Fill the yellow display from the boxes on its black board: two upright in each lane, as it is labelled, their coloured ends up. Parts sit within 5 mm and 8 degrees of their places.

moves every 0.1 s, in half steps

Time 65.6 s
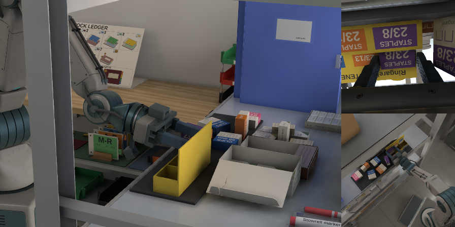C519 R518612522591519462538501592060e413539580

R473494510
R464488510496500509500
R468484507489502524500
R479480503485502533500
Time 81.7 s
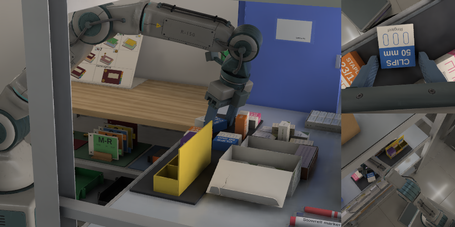C519 R531625577479595522572500569066e457561585

R500500500500500500494
hold
hold
R500500500500500500494
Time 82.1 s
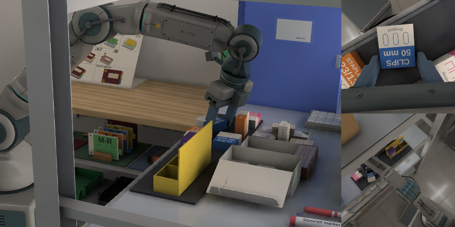C519 R531625577479595522572500569060e457561585

hold
R500500500500500500495
hold
R500500500500500500496
R500492500
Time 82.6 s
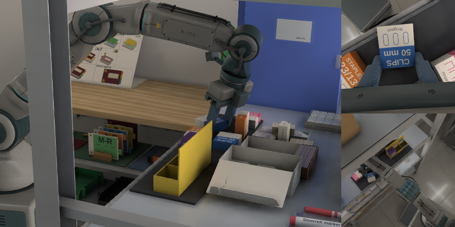C519 R531625577479595522572500569052e457561585

R500480500
R491466505499500493504
R475458510498504481500
R460456514494506471500
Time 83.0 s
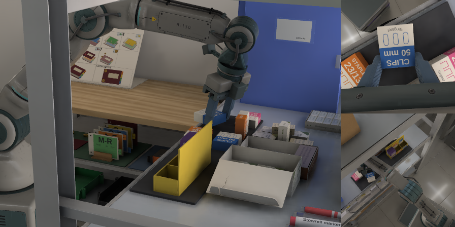C519 R530621578482596521572499569051e452556586

R453464516490506464500
R456478508486506463500
R464488496482504463500
R470486479479504466500
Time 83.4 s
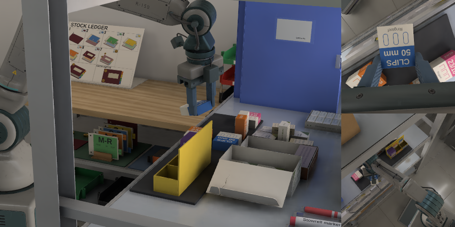C519 R521614580510599512573484567051e429543591

R474478466472502469500
R475468449469502472500
R477462432468502474500
R476462414467502476500
